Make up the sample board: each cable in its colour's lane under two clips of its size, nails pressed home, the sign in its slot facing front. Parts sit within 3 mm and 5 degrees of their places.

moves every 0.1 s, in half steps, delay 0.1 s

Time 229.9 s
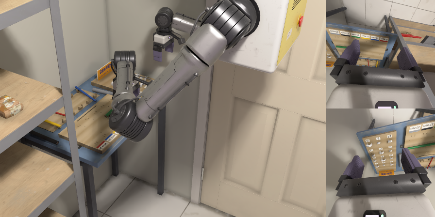C535 R503717673500600500451500413094e581685654 L468716573500600500451500413094e478675492

hold
Re495508487
Re486518464
Re480522449
Re476520444
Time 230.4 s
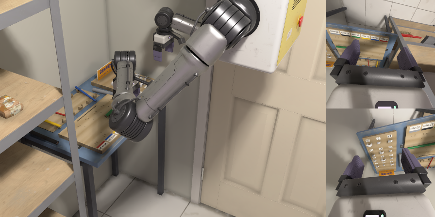C535 R503716673500600499451499413094e580687651 L468716573500600500451500413094e478675492

Re475518445
Re480512463
hold
hold
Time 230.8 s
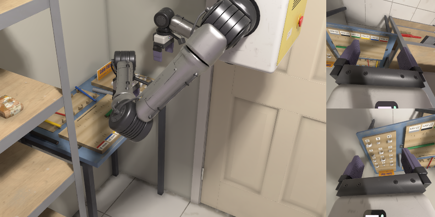C535 R503717673500600499451499413094e575690641 L468716573500600500451500413094e478675492

R507500491 L510500497
R515500477 L521500492
R527500456 L542500485
R540500437 L560500479
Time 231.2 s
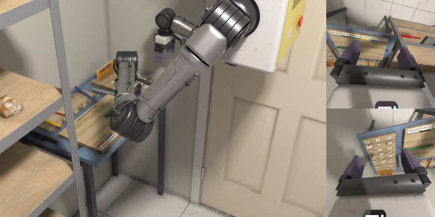C535 R505716670500600500451500413094e577691639 L471716572500600500451500413094e479676492

R550502419 L578502471
R554502410 L590502468
R551500417 L594502466
R544500428 L590504468
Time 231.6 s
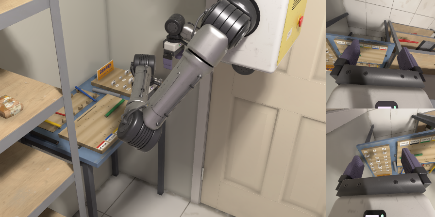C535 R515716653500600500451500413094e587696630 L488716566500600500451500413094e485679486

R531500450e538506482 L579512472
R520502467e528502500 L564520479
R509500488e515500505 L540524488
L518522494
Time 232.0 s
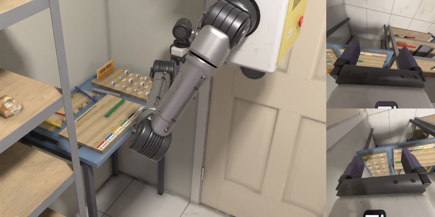C535 R521717643500600500451500413094e596698624 L504719561500600500451500413094e492683481

hold
L500504500
hold
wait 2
B500500504
